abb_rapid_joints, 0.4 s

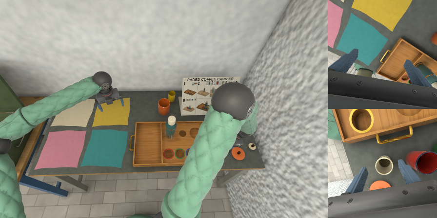R joints 152 26 118 114 -146 -48 -164, 378 -759 927, 9 25 -97, 95 -31 1, 73. L joints 105 14 -85 90 104 -98 78, 737 -146 1127, 0 0 -100, 0 -100 0, 110. Torso joints 574. Base. Camera 120 -213 1902, 53 -22 -82, -34 -94 3
T_ROB_R: MoveAbsJ [151.7,25.6,118.4,113.9,-145.9,-47.6,-164.2], vmax, fine, tool0;
T_ROB_R: g_MoveTo 72.9;
T_ROB_L: MoveAbsJ [104.9,13.5,-85.5,89.6,104.2,-97.8,77.6], vmax, fine, tool0;
T_ROB_L: g_MoveTo 110.0;
Set_torso [573.5];
Set_base [0.0,0.0,0.0];

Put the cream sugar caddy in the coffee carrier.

T_ROB_R: MoveAbsJ [149.6,28.5,120.5,113.5,-144.9,-44.1,-165.7], vmax, fine, tool0;
T_ROB_L: MoveAbsJ [104.9,13.6,-85.5,89.6,104.2,-97.8,77.6], vmax, fine, tool0;
Set_base [0.0,0.1,0.0];
